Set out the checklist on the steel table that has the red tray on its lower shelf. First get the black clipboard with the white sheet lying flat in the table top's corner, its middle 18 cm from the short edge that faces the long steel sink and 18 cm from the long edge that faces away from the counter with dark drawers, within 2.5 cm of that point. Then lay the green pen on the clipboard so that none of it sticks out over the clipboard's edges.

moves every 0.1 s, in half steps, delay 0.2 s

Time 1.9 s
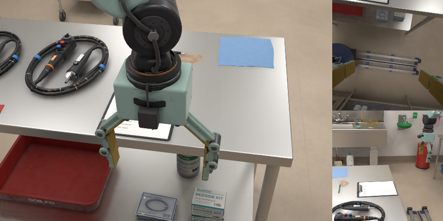C542 R494656377500600500598500481176e417482370

hold
B500495500
B500484500
B500469500
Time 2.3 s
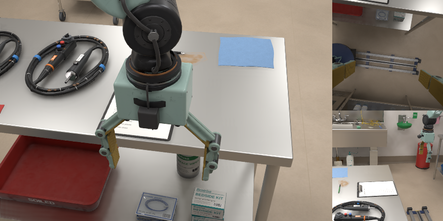C542 R494656377500600500598500481176e417482369

B500456500
B500450500
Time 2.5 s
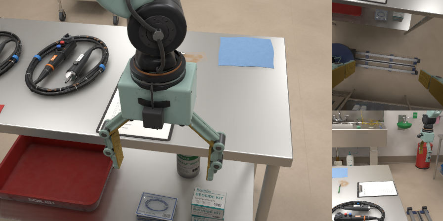C542 R500656376501600500598499481176e422482368

B500451500
B501459500
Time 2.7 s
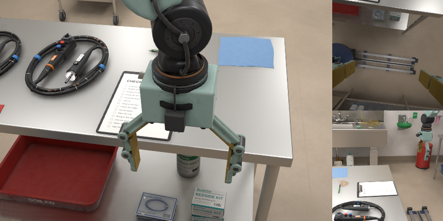C542 R511656374500600500598500481176e433482366

B501473500
B500489500
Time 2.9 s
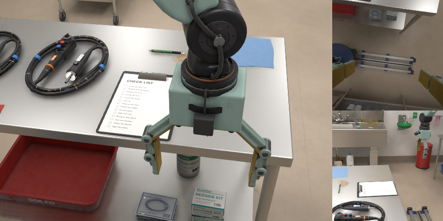C542 R520656372500600500598500481176e443482365

hold
hold
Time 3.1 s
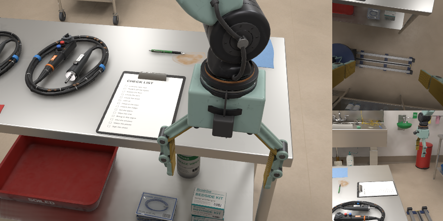C542 R524656372499600500598501481176e446483364

hold
hold
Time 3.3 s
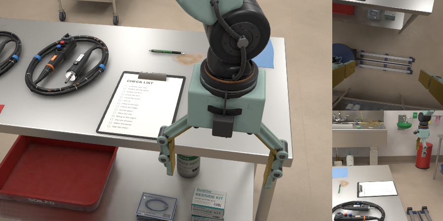C542 R523656372500600500598500481176e446483364

hold
R497502513500500500460
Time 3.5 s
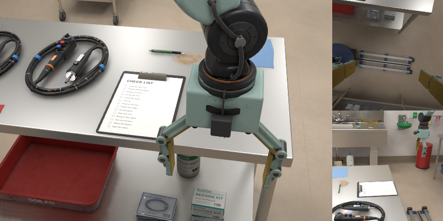C542 R523656372500600500598500481176e445482364

R493504531500500500460
R484508557500500500460
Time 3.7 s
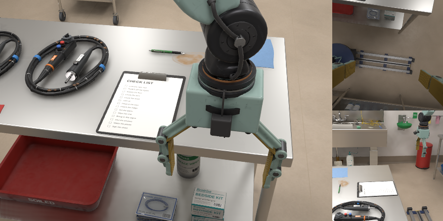C542 R523656373500600500598500481175e445482365

R479512579500500500469
R475514596
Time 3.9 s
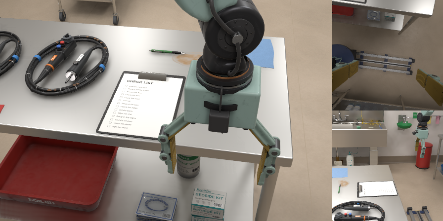C542 R521657378500600500598500481150e445483368

R475514603
R472512604
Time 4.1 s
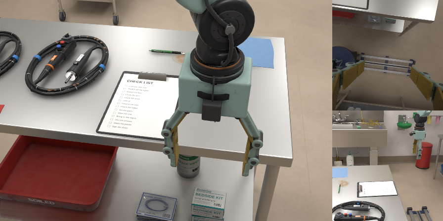C542 R519658389500600500598500481134e445483374

R472514604
R472516604
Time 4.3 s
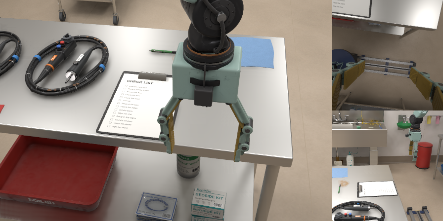C542 R516660400500600499598500481134e444484382

R472516604
R472514604
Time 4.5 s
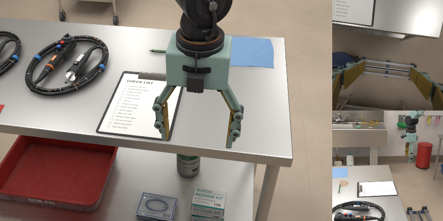C542 R513661411500600499598500481134e443485389

R472514604
R475514603
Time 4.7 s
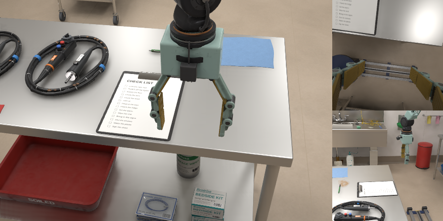C542 R510663422500600499598500481134e442486396

R473514605
R472516604
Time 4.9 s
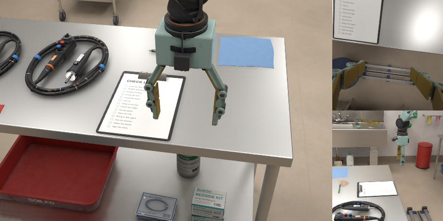C542 R508664433500600499598500481134e441488403

R473514602
R472514604
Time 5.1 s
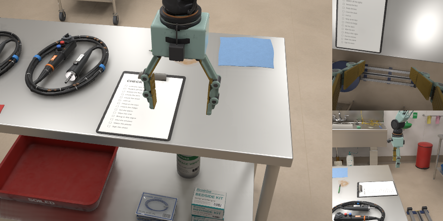C542 R505666444500600499598500481134e440490410

R472514604
R473516605
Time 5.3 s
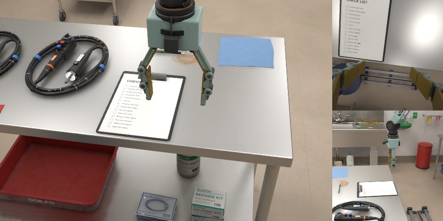C542 R502667455500600499598500481134e438492416

R475516603503502500500
R473514602
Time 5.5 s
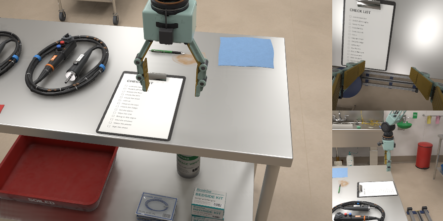C542 R499669467500600499598500481134e436495424

R473514602
R473514605
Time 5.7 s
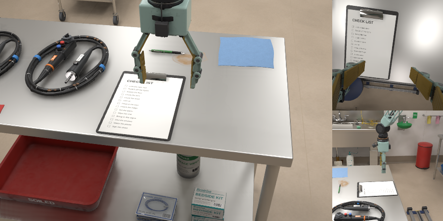C542 R496671478500600498598500480134e435498430

R472516604
R475518603
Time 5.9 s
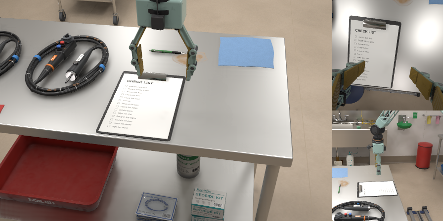C542 R494672489500600498598500480134e433502437

R473522599
R477538595
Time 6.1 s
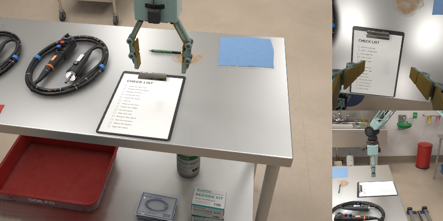C542 R491674500500600498598500480134e431506444

R477556585
R486572561
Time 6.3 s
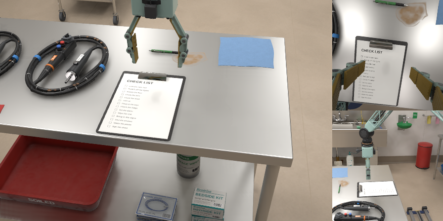C542 R488677511500600498598500480134e430511450

R492580535
R497566513
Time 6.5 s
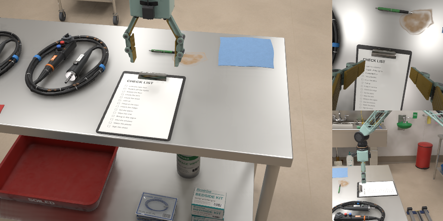C542 R486685518500600497598500480134e430518457

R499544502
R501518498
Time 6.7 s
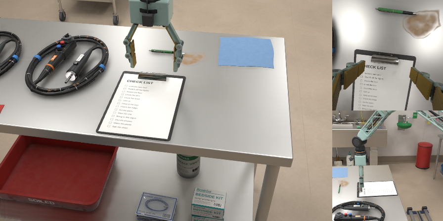C542 R486693520499600498598500480134e432523460

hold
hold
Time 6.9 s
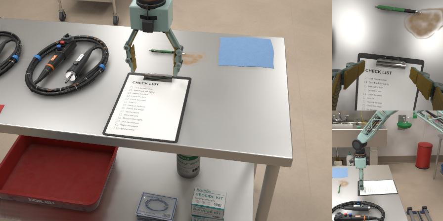C542 R486695520500600499598500480134e432524460

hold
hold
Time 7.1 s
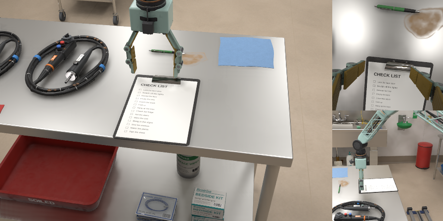C542 R486695520500600499598500480134e432524460

R513502497
R528500494500498500500
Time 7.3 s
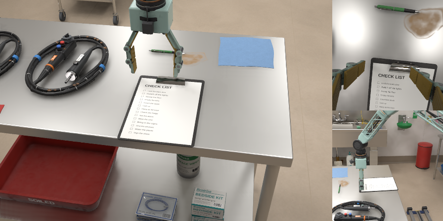C542 R486695520500600500598500480134e432524460

R549502488502496501500
R561504485502494501500
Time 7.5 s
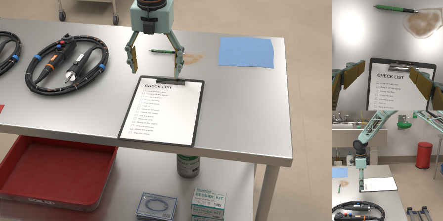C542 R489695519500600500598500481134e434525459

R551514488
R531524494
